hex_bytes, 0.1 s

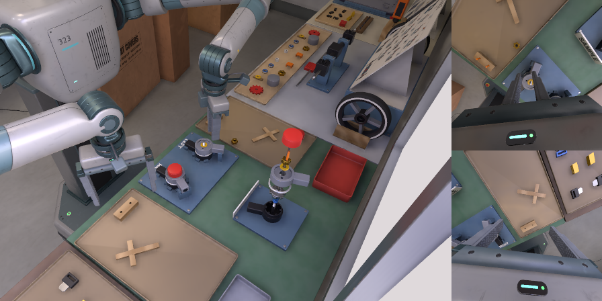R -222 694 483, 0 100 0, -94 0 -33, 128. L -8 744 755, 0 100 0, 32 0 -95, 29. Base. Camera 1642, 3 74 67, 100 -4 0

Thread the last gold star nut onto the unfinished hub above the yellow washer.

7FB7FB7FE8008008000008E07E58497F97FB763C05800800800
